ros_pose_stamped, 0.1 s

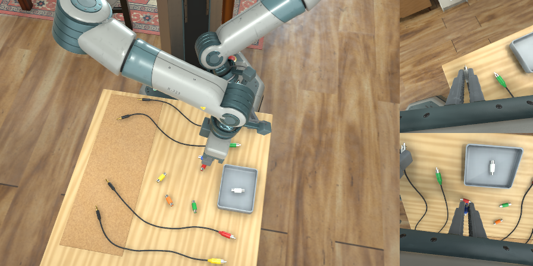R 631 -312 59, -12 -14 -98, 75 -66 0, 10. L 571 -146 25, 40 30 -86, 60 -80 0, 11. Camera 1063 -562 1026, -45 23 -86, 45 89 1
right_pose: {position: {x: 0.6310, y: -0.3123, z: 0.0587}, orientation: {x: 0.906, y: 0.413, z: -0.084, w: 0.038}}
right_gripper: {position: 0.0099}
left_pose: {position: {x: 0.5710, y: -0.1464, z: 0.0255}, orientation: {x: -0.916, y: -0.306, z: -0.247, w: 0.083}}
left_gripper: {position: 0.0105}

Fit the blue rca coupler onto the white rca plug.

right_pose: {position: {x: 0.6766, y: -0.2650, z: 0.0573}, orientation: {x: 0.932, y: 0.352, z: -0.082, w: 0.035}}
right_gripper: {position: 0.0000}
left_pose: {position: {x: 0.5708, y: -0.1505, z: 0.0233}, orientation: {x: -0.923, y: -0.285, z: -0.248, w: 0.078}}
left_gripper: {position: 0.0000}
